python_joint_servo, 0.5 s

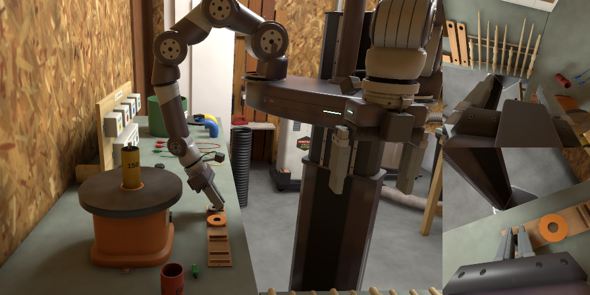R joints 40 61 55 76 23 21 -9, 175 -242 34, -32 45 -83, 82 58 0, 13. L joints 10 19 17 116 0 28 35, 387 248 334, 1 0 -100, 71 -70 0, 94. Torso joints 856. Base. Camera 882 388 541, -71 -63 -32, -67 74 3
right.servo_j([0.692, 1.071, 0.968, 1.322, 0.407, 0.374, -0.163])
right.gripper.move(0.013)
left.servo_j([0.178, 0.324, 0.290, 2.031, -0.002, 0.490, 0.614])
left.gripper.move(0.094)
torso.move(0.856)
base.move(0.000, 0.000, 0.000)

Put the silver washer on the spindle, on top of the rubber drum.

right.servo_j([0.702, 1.057, 0.947, 1.340, 0.368, 0.381, -0.130])
right.gripper.move(0.048)
left.servo_j([0.177, 0.324, 0.289, 2.030, -0.003, 0.491, 0.616])
